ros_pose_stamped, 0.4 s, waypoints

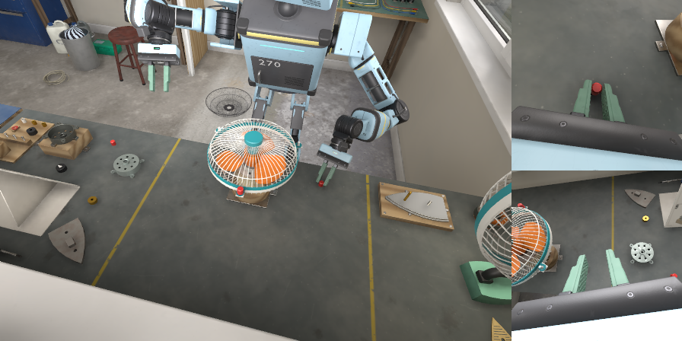R 563 -315 295, 69 15 -71, 21 -98 0, 31. L 565 239 19, 67 -24 -71, -33 -94 0, 18. Base. Camera 1233 115 797, -64 -11 -76, -22 97 4
right_pose: {position: {x: 0.5629, y: -0.3153, z: 0.2950}, orientation: {x: -0.919, y: -0.097, z: -0.380, w: 0.041}}
right_gripper: {position: 0.0305}
left_pose: {position: {x: 0.5647, y: 0.2387, z: 0.0187}, orientation: {x: 0.911, y: -0.156, z: 0.376, w: 0.065}}
left_gripper: {position: 0.0176}
base: {forward: 0.0000, left: 0.0000, turn_left: 0.000}

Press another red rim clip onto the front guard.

right_pose: {position: {x: 0.5632, y: -0.3147, z: 0.2943}, orientation: {x: -0.920, y: -0.096, z: -0.378, w: 0.040}}
left_pose: {position: {x: 0.5647, y: 0.2387, z: 0.0254}, orientation: {x: 0.911, y: -0.152, z: 0.377, w: 0.063}}
left_gripper: {position: 0.0000}
base: {forward: 0.0007, left: 0.0002, turn_left: 0.000}
